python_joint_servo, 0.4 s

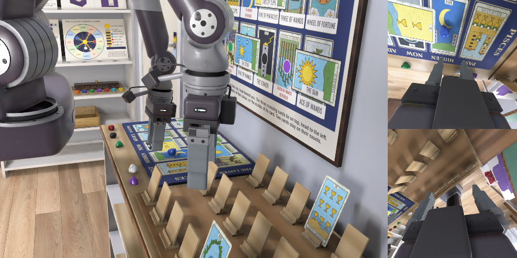R joints 34 2 37 105 0 36 -4, 323 -366 211, -1 0 -100, -49 -87 0, 94. L joints -16 28 39 97 6 21 10, 363 93 71, -11 0 -99, -1 -100 1, 42. Torso joints 754. Base. Camera 109 -901 481, 33 88 -34, 94 -34 2
right.servo_j([0.589, 0.034, 0.652, 1.839, -0.007, 0.623, -0.067])
right.gripper.move(0.094)
left.servo_j([-0.280, 0.494, 0.683, 1.698, 0.098, 0.373, 0.172])
left.gripper.move(0.042)
torso.move(0.754)
base.move(0.000, 0.000, 0.000)

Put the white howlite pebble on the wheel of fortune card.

right.servo_j([0.588, 0.035, 0.652, 1.838, -0.007, 0.623, -0.066])
left.servo_j([-0.432, 0.440, 0.749, 1.800, 0.219, 0.315, 0.203])
